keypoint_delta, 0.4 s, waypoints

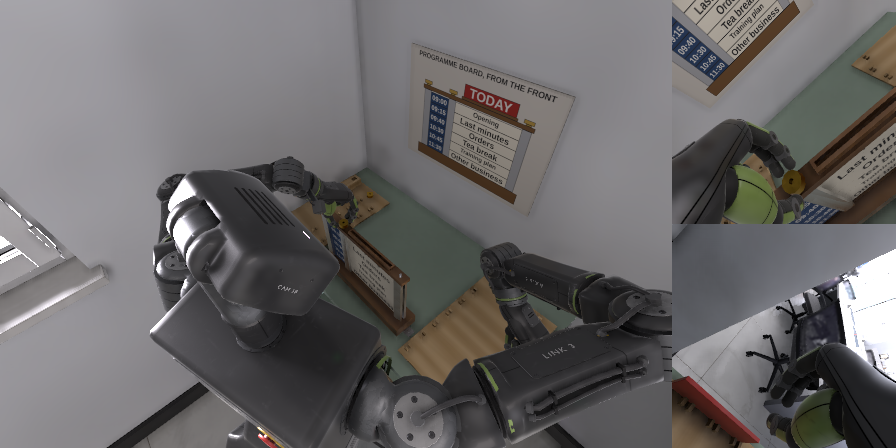R 293 800 304, -24 92 -30, 63 -8 -77, 13, tips 15 33 124, 24 61 125, 6 60 125, -10 40 66, -21 39 60. L -68 685 641, -1 100 0, -87 -1 -49, 26, tips 16 -27 124, 24 -68 125, 6 -68 125, -9 -40 59, -21 -39 53. Base. Camera 939, -9 73 67, 99 12 0

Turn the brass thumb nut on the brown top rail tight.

R500499500t500500500i500501500m500500500r500500500l500500500 L502504500534500480468500516t499497500i500502500m500502500r500500508l500500506 B500500500
